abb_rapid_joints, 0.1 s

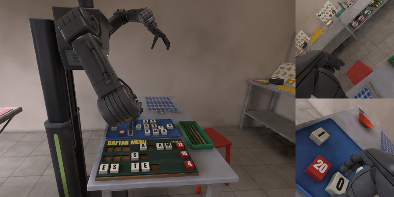R joints 34 41 -95 112 42 -35 -14, 240 -26 30, 0 0 -100, -4 100 0, 42, tips 12 11 105, 20 67 106, 6 66 106, -8 34 55, -18 33 50. L joints 147 60 -127 135 83 -69 73, 429 202 470, 0 0 -100, -100 0 0, 81, tips 13 10 103, 18 -89 104, 3 -90 105, -11 -90 102, -24 -88 86. Torso joints 832. Base. Camera 241 -796 482, 11 94 -32, 99 -11 3
T_ROB_R: MoveAbsJ [34.1,40.7,-95.4,111.7,41.5,-35.1,-14.5], vmax, fine, tool0;
T_ROB_R: g_MoveTo 42.3;
T_ROB_R: Set_thumb [12.5,11.4,104.6];
T_ROB_R: Set_index [20.4,66.5,105.6];
T_ROB_R: Set_middle [5.6,66.0,105.6];
T_ROB_R: Set_ring [-8.2,34.1,55.5];
T_ROB_R: Set_little [-17.8,32.7,49.7];
T_ROB_L: MoveAbsJ [147.2,59.9,-127.4,134.6,83.2,-69.1,72.7], vmax, fine, tool0;
T_ROB_L: g_MoveTo 80.6;
T_ROB_L: Set_thumb [12.6,10.4,103.3];
T_ROB_L: Set_index [17.7,-89.1,104.2];
T_ROB_L: Set_middle [3.3,-89.6,105.2];
T_ROB_L: Set_ring [-10.5,-90.1,102.1];
T_ROB_L: Set_little [-23.7,-87.9,85.7];
Set_torso [831.8];
Set_base [0.0,0.0,0.0];

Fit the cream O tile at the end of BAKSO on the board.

T_ROB_R: MoveAbsJ [33.9,40.2,-95.8,110.2,41.9,-34.1,-15.4], vmax, fine, tool0;
T_ROB_R: g_MoveTo 33.3;
T_ROB_R: Set_thumb [12.5,15.4,104.6];
T_ROB_R: Set_index [20.4,61.0,105.6];
T_ROB_R: Set_middle [5.6,59.8,105.6];
T_ROB_R: Set_ring [-8.2,34.2,55.6];
T_ROB_R: Set_little [-17.6,32.6,49.6];
